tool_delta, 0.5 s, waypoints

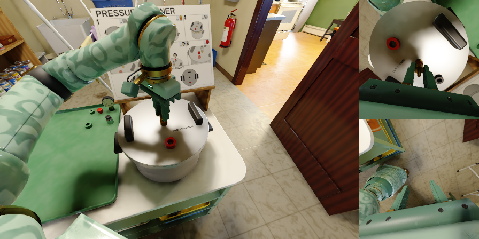R 437 278 34, 0 100 0, 100 0 9, 54. L -52 277 291, 0 100 -1, -71 0 70, 20. Base. Head 21 46. Camera 475, 0 72 70, 100 0 0

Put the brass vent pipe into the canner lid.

R500500500 L500500513500500500480 B500500500
